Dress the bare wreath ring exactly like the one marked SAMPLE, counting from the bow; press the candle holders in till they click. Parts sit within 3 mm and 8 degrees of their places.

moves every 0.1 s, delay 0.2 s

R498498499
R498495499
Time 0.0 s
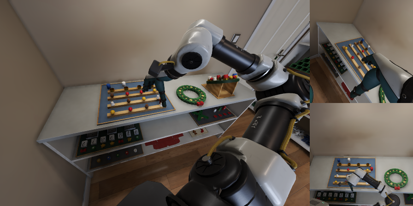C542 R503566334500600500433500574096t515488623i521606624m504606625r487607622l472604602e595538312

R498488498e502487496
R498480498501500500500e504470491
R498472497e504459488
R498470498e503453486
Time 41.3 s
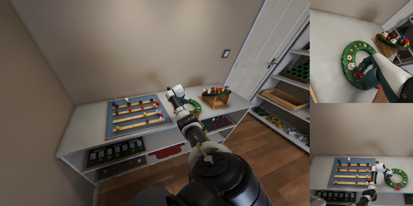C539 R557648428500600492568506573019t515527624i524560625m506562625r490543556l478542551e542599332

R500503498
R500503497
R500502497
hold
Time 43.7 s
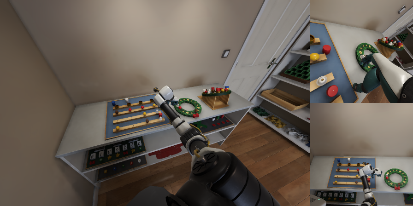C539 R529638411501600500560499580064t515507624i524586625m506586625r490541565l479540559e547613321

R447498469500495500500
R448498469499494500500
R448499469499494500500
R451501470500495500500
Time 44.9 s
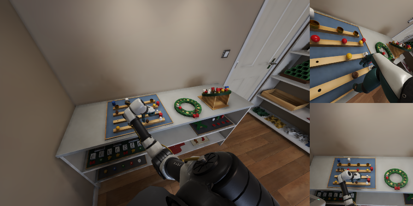C539 R486643386500600500547500588064t515507624i524586625m506586625r490540566l479539560e513627301

hold
R500507499t500509500i500491500m500492500
R500515499t500513500i500488500m500488500
R500518498t500512500i500488500m500488500
R500514498t500510500i500488500m500488500
R500508498t500509500i500488500m500488500
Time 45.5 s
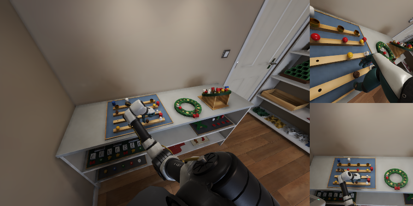C539 R486646386500600500547500588050t515514624i524578625m506580626r490540566l479539560e513628300

R500504499t500509500i500488500m500487500
Rt500510500i500494500m500494500
Rt500501500i500499500
Rt500505499i499497499m500497498r500500499l500501499
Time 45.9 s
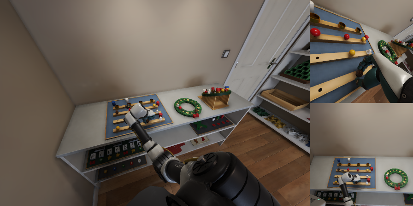C539 R486651386500600500547500588023t515526624i524563626m506564626r490540566l479539560e514629298

Rt501511496i498493497m499493496r500500497l501500497
Rt501515495i498492497m499492496l501500497
R500494498r500500497l501501497
R500486498t501516496i499491498m500492498r500500497l501501497
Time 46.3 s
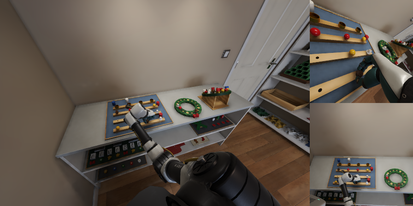C539 R486651386500600500547500588019t515528624i524561625m506562625r490541564l479539559e514629298

R501475499
R503465500m500491497r500500497l500500498
R513462505500503500500t501516495l500500498
R529467512500506500500r500501497l500500498
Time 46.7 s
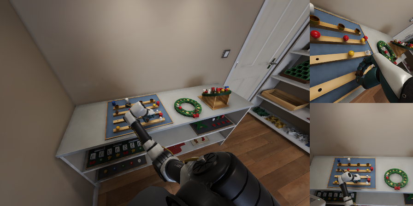C539 R487647386500600500547500588017t515529624i524561625m506561625r490540561l479540555e513628299

R544477518500508500500
R552488521500510500500l500501498
R554495521499511500500r499501499
R554497522500511500500
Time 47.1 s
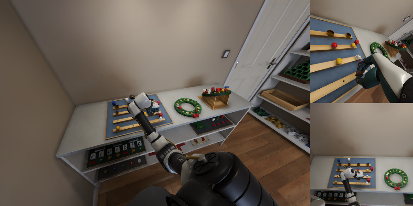C539 R497635390500600500552500585017t515529624i524561626m506561625r490541558l479540553e520625308

R554497522500510500500
R554497522500510500500r500501499l500501500
R554498522500510500500
R554498522501511500500
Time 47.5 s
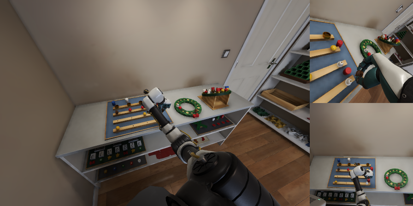C539 R518634400500600500564500576017t515529624i524561626m506561625r490542557l478541551e538619316

R554498522501511499500
R554497522501511499500
R553499522500510500500
R552501521500510500500
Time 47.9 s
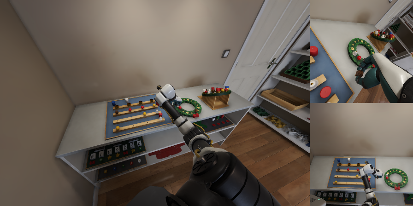C539 R539634409500600500575500566017t515529624i524561626m506561625r490543556l478542551e551610321

R543508517501508500500
R528518511501506499500
R514523505
R504520500
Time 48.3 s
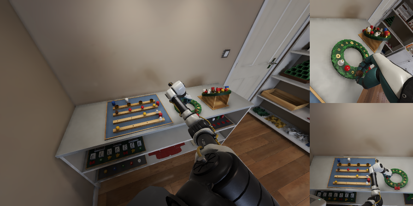C539 R559636418499600499583501556017t515529624i524561626m506561625r490543556l478542551e556603326

R500513498
R499507498
hold
hold
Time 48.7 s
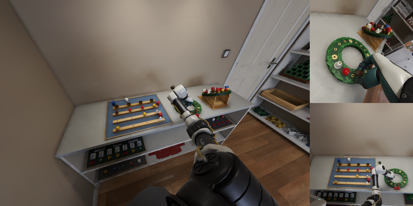C539 R563644420500600500585500553017t515529624i524561626m506561625r490543556l478542551e554604326

hold
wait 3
R500499499
R500501500
R499503500
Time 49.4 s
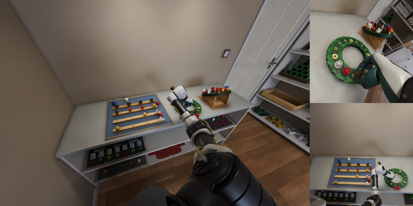C539 R563645420500600500585500553017t515529624i524561626m506561625r490543556l478542551e553604326

R499503499
R500503498
R500502498
R500501498
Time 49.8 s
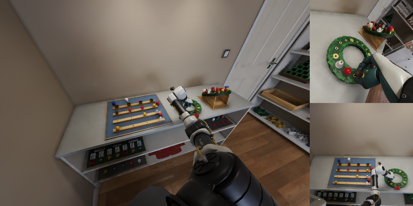C539 R563647421500600500585500553017t515529624i524561626m506561625r490543556l478542551e552604326

R500500499
R500501499
R499502498
R500504498
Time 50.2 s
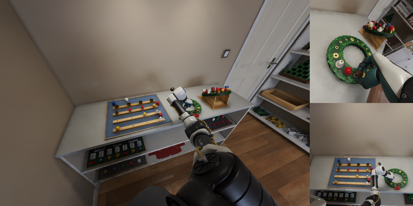C539 R563648421500600500585500553017t515529624i524561626m506561625r490543556l478542551e552605326

R500504498
R500504498
R499503498
R500503498
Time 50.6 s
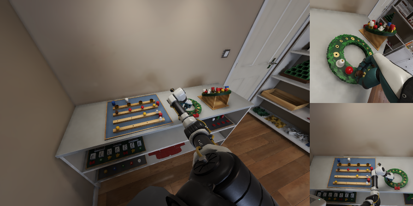C539 R563650421500600500585500553017t515529624i524561626m506561625r490543556l478542551e551605326

hold
hold
Rt500513496m500494497
R500498499t500506499i499497499m500497499
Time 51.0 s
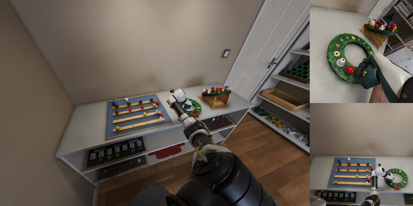C539 R563652421500600500585500553017t515529624i524561626m506561625r490543556l478542551e550606325

R500497499t500499500i500501500m500501500
R499495498t500497500i500503500m500503500
R499490498t500496500i500505500m500505500
R499483498t500487500i501517500m500516500r500499502l501498502
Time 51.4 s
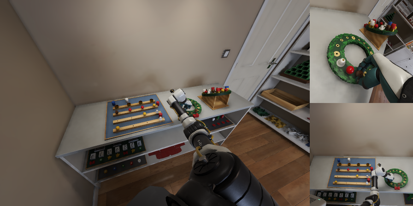C539 R563652421500600500585500553019t515527624i524561626m506562626r490543556l478542551e550606326

R496472498t500480500i500523500m500523500r500498506l501498503
R489466496t500485500m500518500l501498506
R472470493l500499505
R455481489r500500502l500499503
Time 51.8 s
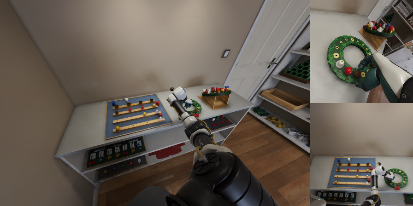C539 R563646420500600500585500553048t515515624i524578626m506578626r490541559l479540553e552605326

R444491487r500500502l500500502
R441496486r500500502
R442498485r500500502l500500502
R442498484r500500502
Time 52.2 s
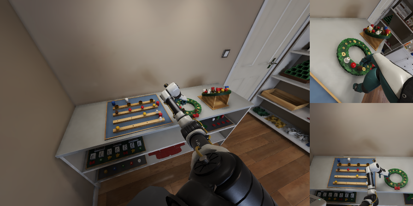C539 R547638417500600500585500553065t515507624i524586626m506587626r490541563l479539558e545607326

R443498482
R443498481
R443498480
R444499479
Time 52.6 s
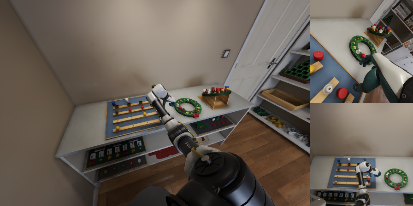C539 R525638411500600500585500553065t515507624i524586626m506587626r490541566l478539560e529612324

R444499477
R445499477
R445498476
R446498476
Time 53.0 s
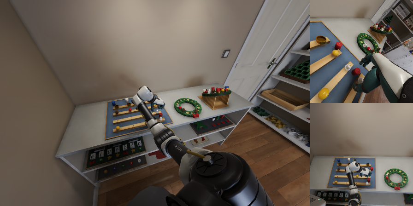C539 R502638403500600500585500553065t515507624i524586626m506587626r490541566l478539560e512614319

R446498474
R446499474
R446499473
R446498472
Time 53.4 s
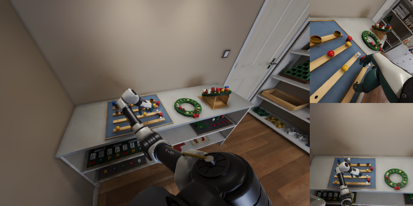C539 R481638393500600500585500553065t515507624i524586626m506587626r490541566l478539560e497613312

R447498471
R447498471
R449499470
R451499471
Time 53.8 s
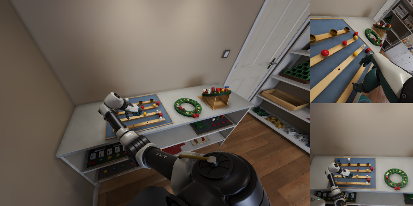C539 R459638383501600500585500553065t515507624i524586626m506587626r490541566l478539560e483608305

R458503475
R467507480
R480510487
R490510492500500501500
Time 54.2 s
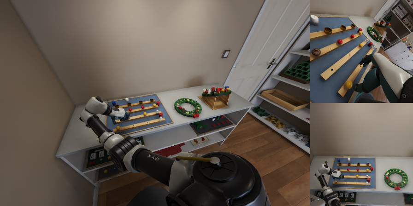C539 R440639372501600500585499553065t515507624i524586626m506587626r490541566l478539560e472601299

R498507497
R499504498
R500500499
hold
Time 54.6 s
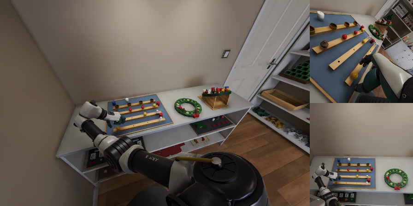C539 R435643368500600500585500553065t515507624i524586626m506587626r490541566l478539560e470599297

hold
hold
R500507498t500506500i500495500m500494500
R501515498t500512500i500489500m500488500
R501518498t500512500i500489500m500488500
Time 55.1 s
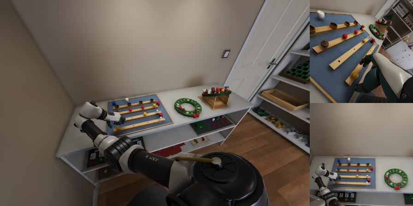C539 R435643369500600500585500553064t515507624i524586626m506587626r490541566l478539560e470599297

R500513499t500511500i500488500m500487500
R500508499t500510500i500487500m500487500
R500503499t500509500i500487500m500488500
Rt500510500i500493500m500494500
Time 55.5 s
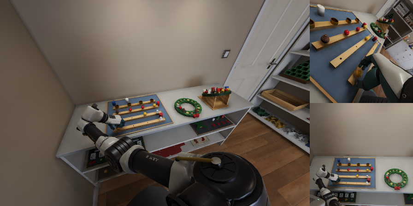C539 R435650368500600500585500553035t515521624i524572626m506571626r490541566l478539560e470599298

Rt500500499i500498499m500498499
R500499498t501506498i499496498m500496497r500500499l501500499
Rt502512496i499493497m500492496r500500497l501500497
Rt502516496i499492498
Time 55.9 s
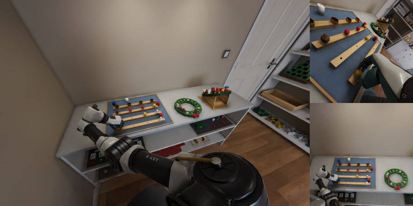C539 R435651368500600500585500553022t515526624i524564625m506563626r490541566l478539560e470599298

R500493499r500500497l501500497
R500486499t501516496m500493498r500500497l501501497
R500475499i498492498
R500466498r500500497l500500498
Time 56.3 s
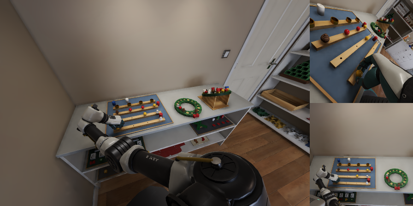C539 R435650368500600500585500553020t515528624i524562625m506562625r490540562l479539556e470599298

R500463498m499492497l500500498
R500467498r500501497l500500498
R500477498
R500488499
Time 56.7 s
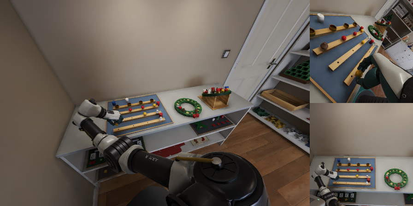C539 R435638368500600500585500553020t515528624i524562625m506562625r490540559l479539553e469599297

R500495499r499501499l500501499
hold
hold
Rr500501499l500501499 B501499499
B506495494
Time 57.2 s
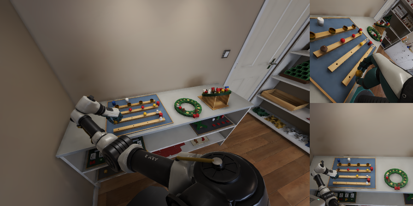C539 R435634368500600500585500553019t515528624i523562625m506562625r490542557l479540552e469597298

B514487485
B524478475
B532471466
B537466461
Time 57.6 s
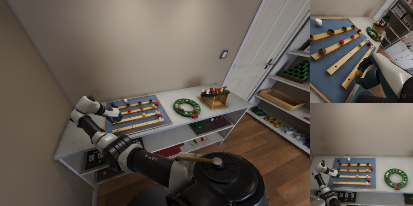C538 R435633369500600501585500553019t515528624i523562625m506562625r490543556l478541551e469597300

B538464460
B536466462
B531471466
B523478474
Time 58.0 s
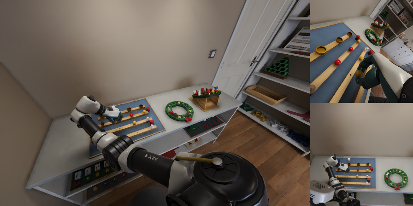C539 R435634368500600500585500553019t515528624i523562625m506562625r490543556l478541551e469597297

B513488486
hold
hold
hold
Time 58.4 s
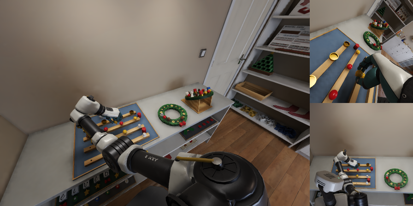C539 R435634367500600499585501553019t515528624i523562625m506562625r490543556l478541551e468598294

Rt500516495
hold
hold
hold
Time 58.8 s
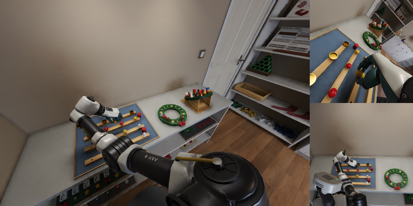C538 R435634369500600500585500553019t515528624i523562625m506562625r490543556l478541551e469597298

hold
hold
hold
hold
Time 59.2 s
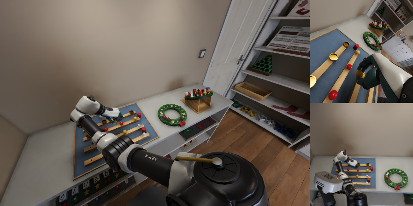C539 R435634368500600500585500553019t514528624i523562625m506562625r490543556l478541551e469597297

R506498503500498500500
R514498508500496500500
R523498515500494500500
R531499520500492500500
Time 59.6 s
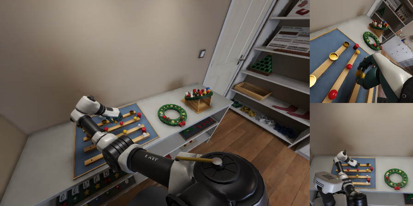C539 R435634369500600500584500554019t514528624i523562625m506562625r490543556l478541551e469598298

R538498525501489500500
R544499528501487499500
R546498530501486499500
R547498531500486500500
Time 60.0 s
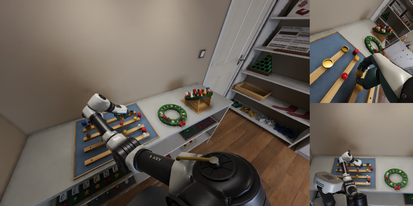C539 R447634377500600500578500563019t514528624i523562625m506562625r490543556l478541551e476605300

R547498532500486500500
R547498532500486500500
R548498532501486500500
R548497531501486500500
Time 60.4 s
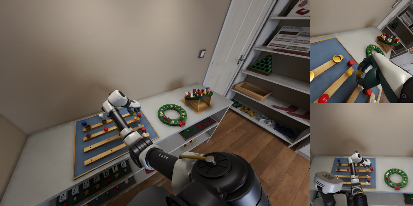C539 R465634390500600500564500577019t514528624i523562625m506562625r490543556l478541551e490613307

R547497531500486500500
R547497532500486500500
R547498532501486500500
R547498531501486500500
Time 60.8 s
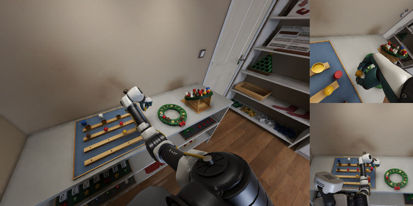C539 R484634403500600500548500588019t514528624i523562625m506562625r490543556l478541551e507615315

R548497531501486500500
R548497531500487500500
R548497532500487500500
R547498532501486500500
